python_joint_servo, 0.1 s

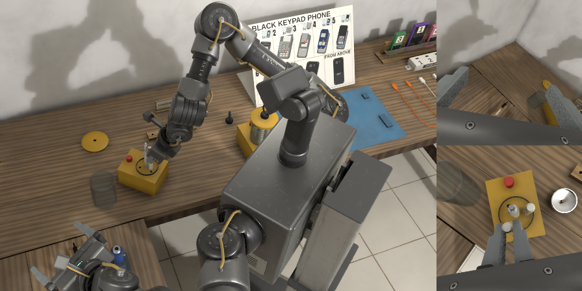R joints 121 -6 -115 120 -61 -10 22, 462 9 149, 43 8 -90, 19 -98 0, 12. L joints 82 125 -38 143 -47 13 -41, 335 471 413, 90 -16 -40, -8 -97 21, 110. Torso joints 677. Base. Camera -173 770 1405, 31 -56 -77, -84 -55 7
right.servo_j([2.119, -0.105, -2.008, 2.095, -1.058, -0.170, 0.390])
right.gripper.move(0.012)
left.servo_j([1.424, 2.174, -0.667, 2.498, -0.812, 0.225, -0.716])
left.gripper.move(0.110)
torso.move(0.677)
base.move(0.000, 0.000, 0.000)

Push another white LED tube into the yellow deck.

right.servo_j([2.112, -0.100, -2.012, 2.099, -1.054, -0.185, 0.390])
right.gripper.move(0.008)
left.servo_j([1.424, 2.174, -0.666, 2.499, -0.812, 0.225, -0.715])
